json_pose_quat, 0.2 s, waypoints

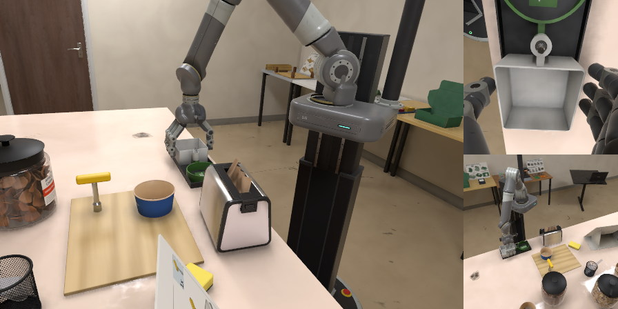R 255 -436 61, -1 -1 -100, 87 -50 0, 130, tips 0 -78 175, 30 75 178, 0 75 178, -30 75 178. Base. Camera 1087 339 527, -75 -53 -40, -59 80 6
{"arm": {"position": [0.255, -0.436, 0.061], "rotation": [0.001, 0.866, 0.500, -0.005], "gripper": 0.130, "thumb": [0.000, -0.078, 0.175], "index": [0.030, 0.075, 0.178], "middle": [0.000, 0.075, 0.178], "ring": [-0.030, 0.075, 0.178]}, "base": [0.000, 0.000, 0.000]}

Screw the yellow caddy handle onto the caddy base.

{"arm": {"position": [0.257, -0.435, 0.093], "rotation": [0.005, 0.864, 0.504, -0.004], "gripper": 0.108, "thumb": [0.000, -0.064, 0.175], "index": [0.030, 0.062, 0.178], "middle": [0.000, 0.062, 0.178], "ring": [-0.030, 0.063, 0.178]}, "base": [0.000, 0.000, -0.001]}
